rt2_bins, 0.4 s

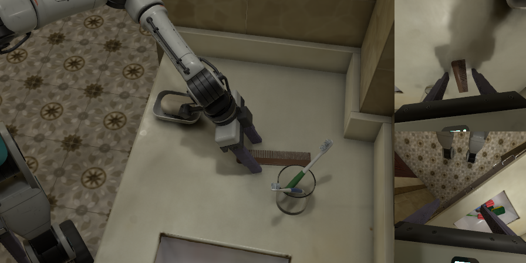R 437 53 289, 0 0 -100, 0 100 0, 128. L 347 651 17, 26 35 -90, -79 61 1, 72. Camera 836 201 1017, -50 30 -81, 55 83 -3

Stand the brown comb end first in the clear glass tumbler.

0 128 128 128 128 128 128 0 128 128 127 128 128 128 192
